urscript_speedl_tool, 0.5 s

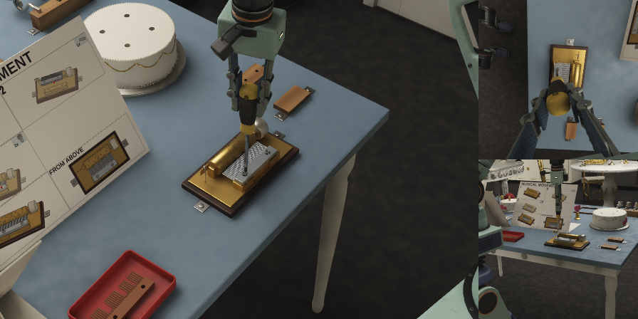R 26 856 944, 0 100 1, -94 -1 33, 31. Base. Camera 1859, 1 73 68, 100 -1 0

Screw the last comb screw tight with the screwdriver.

speedl(in_tool([0.012, 0.022, 0.001, 0.00, 0.01, -1.98]), a=5)
rq_move(255)
set_base([0.000, 0.000, 0.000])
